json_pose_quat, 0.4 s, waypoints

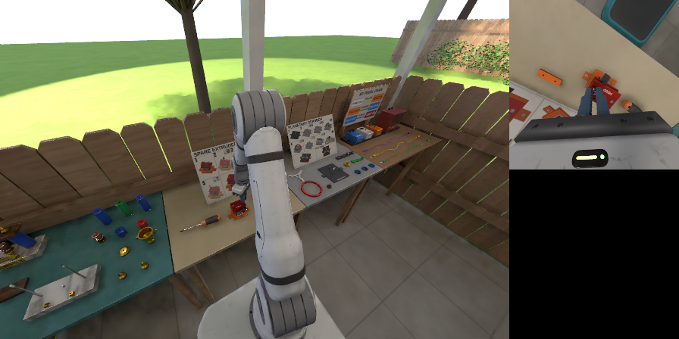R 507 -102 112, -1 0 -100, -59 81 0, 8. Base. Camera -2 110 768, 67 -36 -65, -47 -88 0
{"arm": {"position": [0.507, -0.102, 0.112], "rotation": [0.004, 0.309, -0.951, -0.001], "gripper": 0.008}, "base": [0.000, 0.000, 0.000]}

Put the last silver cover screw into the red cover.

{"arm": {"position": [0.507, -0.100, 0.109], "rotation": [0.004, 0.318, -0.948, -0.002], "gripper": 0.000}}
